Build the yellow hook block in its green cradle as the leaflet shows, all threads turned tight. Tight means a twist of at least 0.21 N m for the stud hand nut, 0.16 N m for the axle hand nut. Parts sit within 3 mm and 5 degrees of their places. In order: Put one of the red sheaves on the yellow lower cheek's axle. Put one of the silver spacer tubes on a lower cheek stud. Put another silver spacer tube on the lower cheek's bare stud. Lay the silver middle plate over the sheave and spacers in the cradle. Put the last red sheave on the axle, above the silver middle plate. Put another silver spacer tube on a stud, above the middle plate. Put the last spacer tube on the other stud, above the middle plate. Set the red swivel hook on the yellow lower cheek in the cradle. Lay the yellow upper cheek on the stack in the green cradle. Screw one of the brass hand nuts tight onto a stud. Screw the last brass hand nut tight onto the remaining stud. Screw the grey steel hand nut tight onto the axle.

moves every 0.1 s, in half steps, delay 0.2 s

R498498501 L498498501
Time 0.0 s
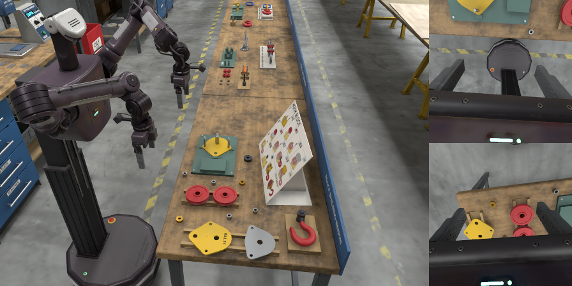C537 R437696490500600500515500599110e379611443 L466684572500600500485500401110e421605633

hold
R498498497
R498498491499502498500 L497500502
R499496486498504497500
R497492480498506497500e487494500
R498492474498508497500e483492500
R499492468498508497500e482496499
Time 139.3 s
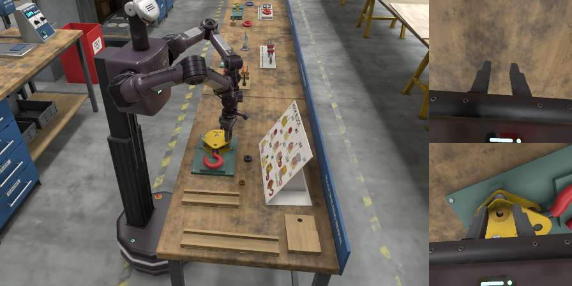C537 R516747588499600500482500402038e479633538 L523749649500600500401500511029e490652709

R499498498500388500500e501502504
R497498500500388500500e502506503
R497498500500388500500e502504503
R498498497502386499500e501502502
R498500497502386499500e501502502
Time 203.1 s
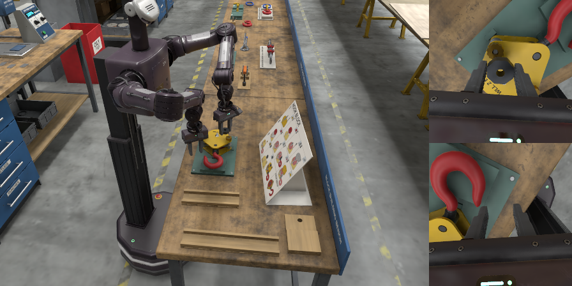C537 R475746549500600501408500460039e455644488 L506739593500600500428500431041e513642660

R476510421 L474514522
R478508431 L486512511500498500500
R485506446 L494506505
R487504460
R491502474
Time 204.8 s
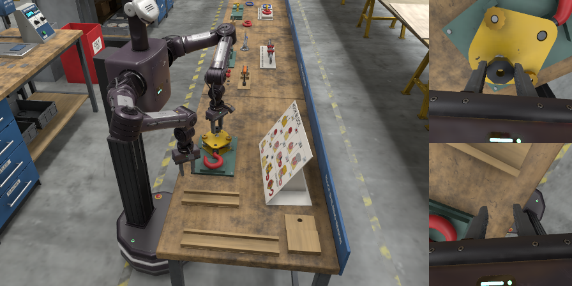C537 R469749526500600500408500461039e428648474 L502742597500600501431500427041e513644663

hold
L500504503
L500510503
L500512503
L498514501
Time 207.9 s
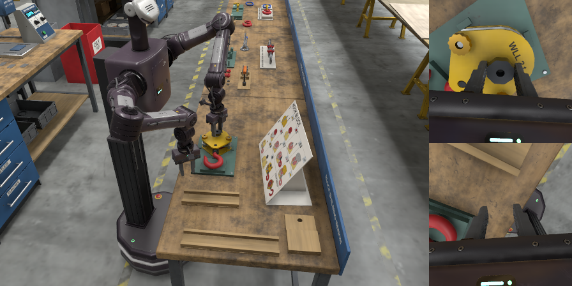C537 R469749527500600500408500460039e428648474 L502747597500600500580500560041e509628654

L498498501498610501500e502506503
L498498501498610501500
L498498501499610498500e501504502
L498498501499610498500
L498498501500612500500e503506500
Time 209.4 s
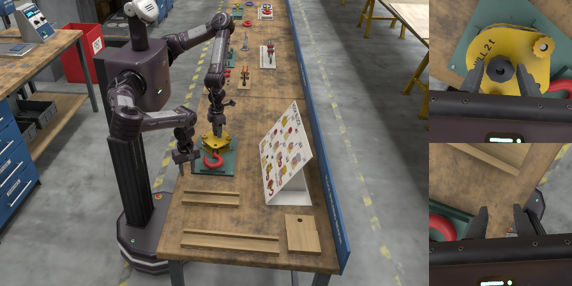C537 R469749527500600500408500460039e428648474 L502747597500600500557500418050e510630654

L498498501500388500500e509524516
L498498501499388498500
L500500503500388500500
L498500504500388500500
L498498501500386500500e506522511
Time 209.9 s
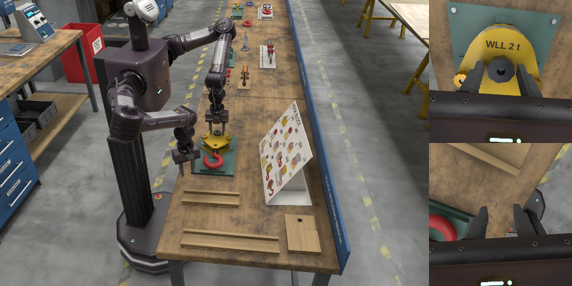C537 R469749527500600500408500460039e428648474 L502747597500600500599500511050e512637659

L498498501500388500500
L500500503500388500500
L497500502500388500500e504522509
L498498501500388500500
L498498501500388500500
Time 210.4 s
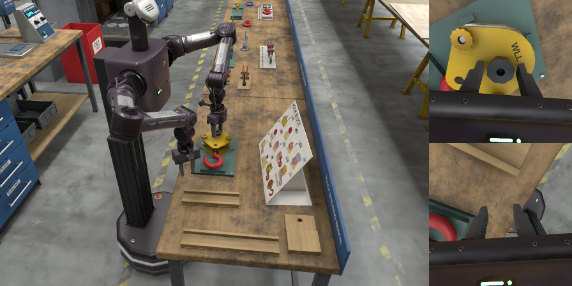C537 R469749527500600500408500460039e428648474 L502747597500600500538501593050e514644662

L498500501500386500500e503522508
L498500501500386500500
L498500504500388500500
L500498503500388500500e501516504
L498498501500388500500e500494493
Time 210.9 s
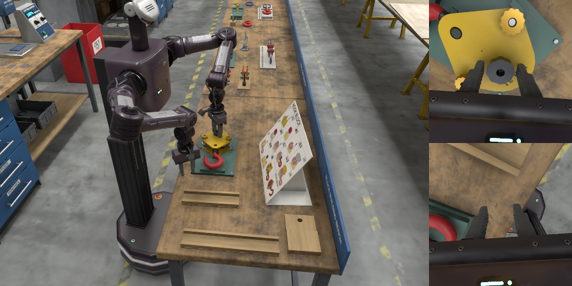C537 R469749527500600500408500460039e428648474 L502747597500600499437501577050e514650664

L498498501500388500500e500494493
L498500501500388500500e501504502
L497500502500386500500e500498497
L498498501500386500500e502498499
L500498503498392501483
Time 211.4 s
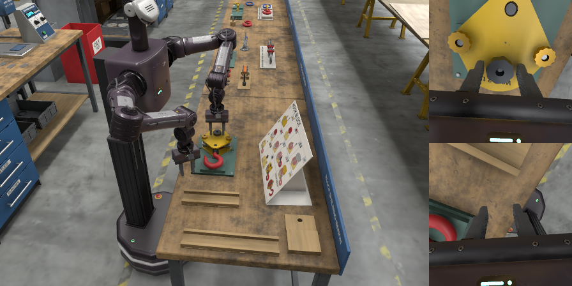C537 R469749527500600500408500460039e428648474 L502747597500600500402500481050e514650664

L498500504498410501500
L498500504500432500500e500510500
L498500501500462500500
L498502501
hold
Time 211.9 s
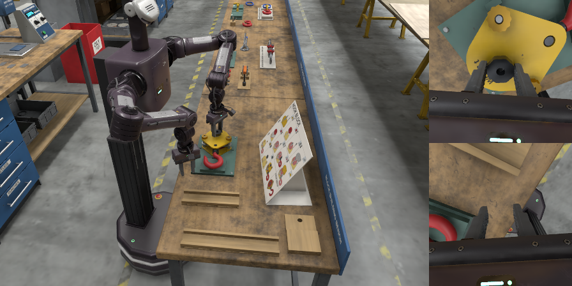C537 R469749527500600500408500460039e428648474 L502747597500600500440500420040e514652665

hold
L498502501500526500500
L498502501500556500500
L498502501500584500500e499486488
L498502501500604500500
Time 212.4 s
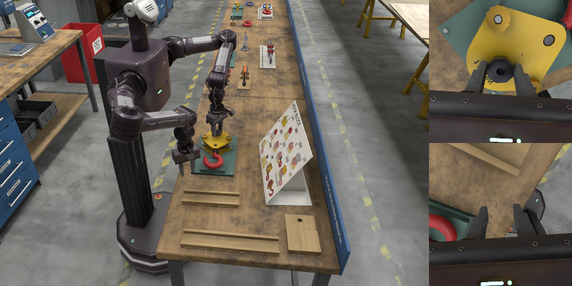C537 R469749527500600500408500460039e428648474 L502747597500600500426500433040e514652665

L497502500500614500500
L497502500500614500500e499478488
L497502500499614498500
L497502500499610498500
L497502500499584498500
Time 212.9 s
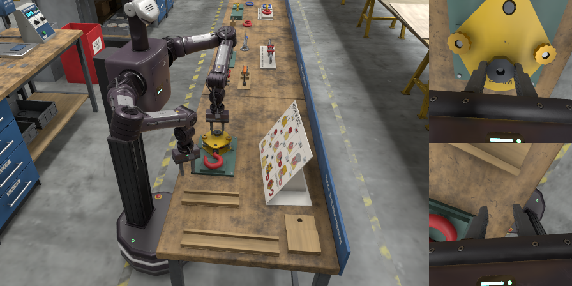C537 R469749527500600500408500460039e428648474 L502747597500600500408500538040e514646663

L497502500499554498500e498486491
L497502500499542498500
L496502501499540498500
L496502501499538498500
L496502501499544498500
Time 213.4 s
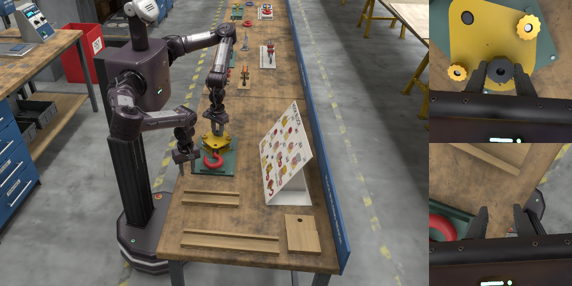C537 R469749527500600500408500460039e428648474 L502747597500600500434500575040e513643661

L496502501499570498500
L496502501499592498500e496480488
L496502501500580500500
L496502501500554500500
L496500501498542501500
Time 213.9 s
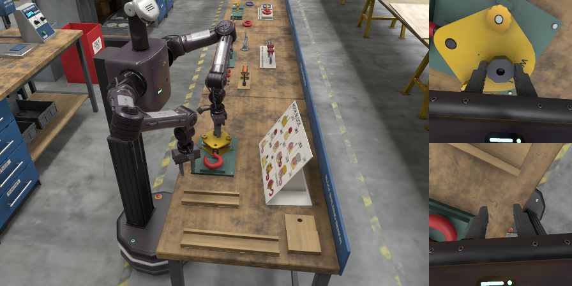C537 R469749527500600500408500460039e428648474 L502747597500600500490500600040e513639659

L496500501498540501500
L496500501500538500500
L496500501500544500500
L496500501498570501500e494482489
L496500501498598501500
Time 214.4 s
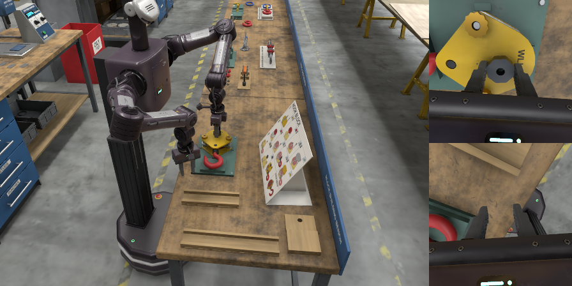C537 R469749527500600500408500460039e428648474 L502747597500600500529500596040e512637658

L496500501500610500500
L497500502500612500500e492476486
L497500502498612501500
L497500502500612500500e496486491
L497500502500612500500e498494494
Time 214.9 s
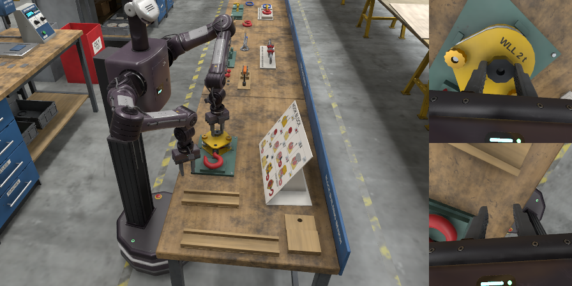C537 R469749526500600500408500460039e428648474 L502747597500600500596500527040e510630654

L497500502498612501500e500502500
L497500502500612500500e502500503
L497500502500612500500
L497500502500612500500e502502499
L497500502500610500510
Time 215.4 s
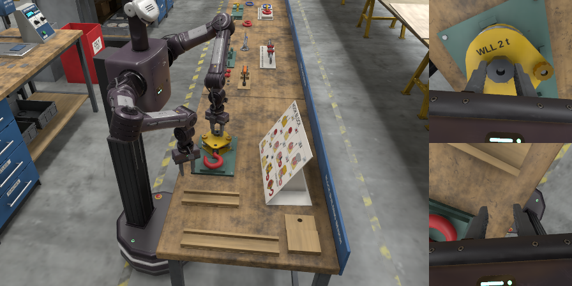C537 R469749527500600500408500461039e428648474 L502747597500600500570500429040e509628653

L500500503500592500500
L498500501500562500500
L498500501500510500500
L498500501498464501500
L500498503500452500500
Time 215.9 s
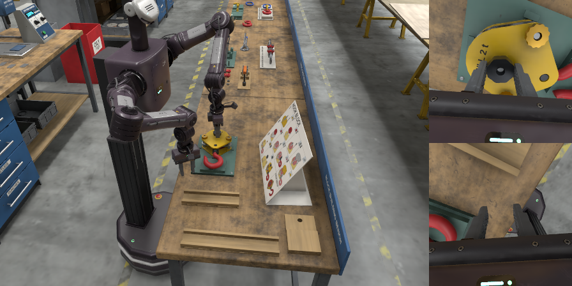C537 R469749527500600500408500460039e428648474 L502747597500600500513500401048e509627652

L500498503500458500500
L500500503500460500500
L498500501500462500500
L498498501500464500500
L500498503500458500500
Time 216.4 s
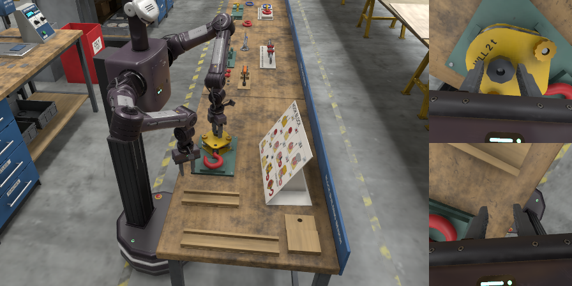C537 R469749527500600500408500460039e428648474 L502747597500600500551500414050e510630654

L500500503500430500500
L500500503500402500500e507520510
L498500504500392500500
L498498501500388500500
L497498502500388500500
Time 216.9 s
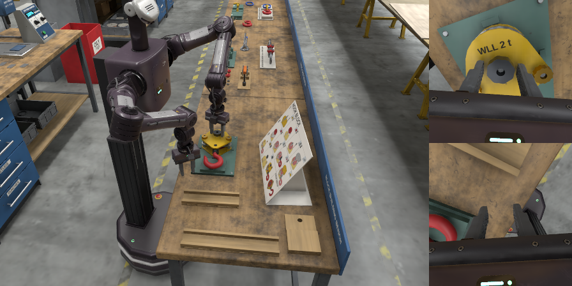C537 R469749527500600500408500461039e428648474 L502747597499600500596500471050e512635657

L498498501500388500500
L498500501500388500500e505524506
L498500501500388500500
L500500503500386500500
L498498504500388500500e503522508
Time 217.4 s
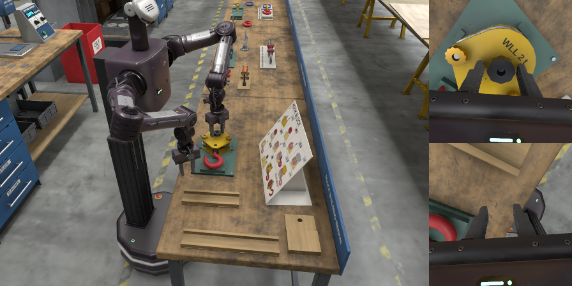C537 R469749527500600500408500460039e428648474 L502747597500600499572501570050e513642661

L497498502500388500500
L498500501500388500500
L498500501500386500500e502520503
L498498501500386500500
L500498503500388500500
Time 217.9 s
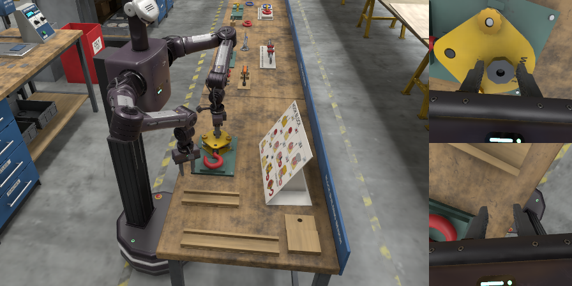C537 R469749527500600500408500460039e428648474 L502747597500600499462501593050e514648664

L500500503500388500500e501512502
L500500503500388500500e500494493
L498500501500388500500
L496498501498386501500e500502500
L497498502498386501500e499492498
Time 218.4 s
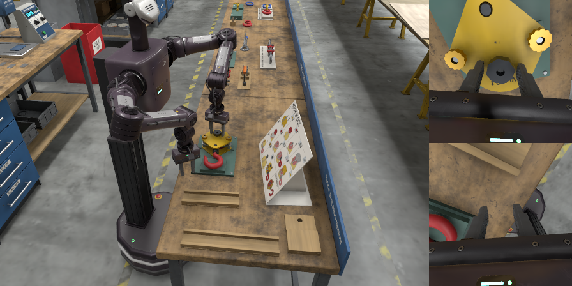C537 R469749527500600500408500460039e428648474 L502747597501600500403501522050e514651664

L500498503500388500500
L500500503501392502483e501514502
L498500501498410501500
L497500502500432500500
L497500502500462500500
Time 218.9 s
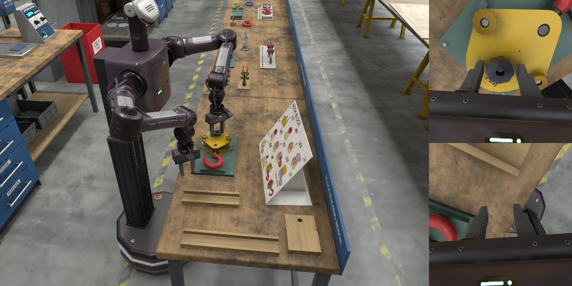C537 R469749526500600500408500460039e428648474 L502747597500600500429500430050e514652665

L498500501
hold
hold
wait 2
L498502501500526500500
L498502501500556500500
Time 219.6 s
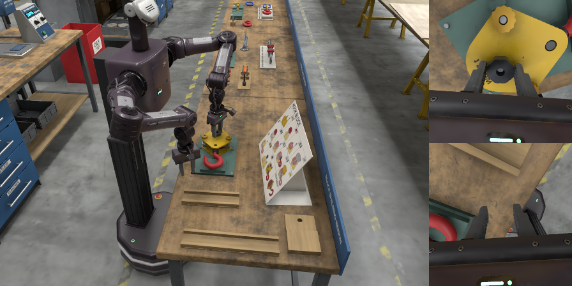C537 R469749527500600500408500460039e428648474 L502747597500600500442500419041e514653665

L498502501500582500500e500482493
L498500501500604500500
L498500501500612500500
L497500500500612500500e500482493
L497500500500612500500
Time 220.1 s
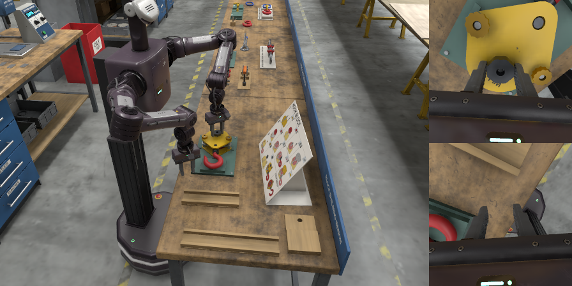C537 R469749527500600500408500460039e428648474 L502747597500600500403500475041e514649664

L497500500500614500500e498474491
L497500500500614500500
L497500500500612500500
L496500501499612498500e495474486
L496500501499614498500
